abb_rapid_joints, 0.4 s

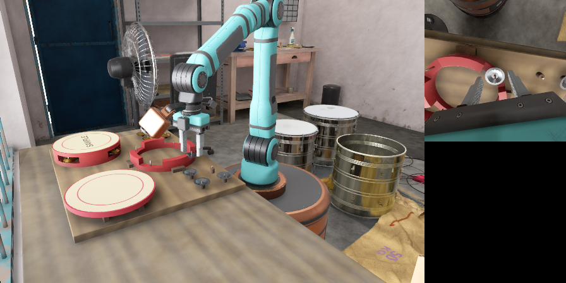R joints -27 -3 119 0 64 4, 534 237 55, 0 0 -100, -38 92 0, 54. Camera 931 1053 424, -47 -81 -35, -87 50 0
MoveAbsJ [-26.7,-3.2,118.7,-0.3,64.3,4.3], vmax, fine, tool0;
g_MoveTo 54.5;

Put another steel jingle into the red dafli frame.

MoveAbsJ [-30.6,1.3,110.2,-0.3,68.4,8.1], vmax, fine, tool0;
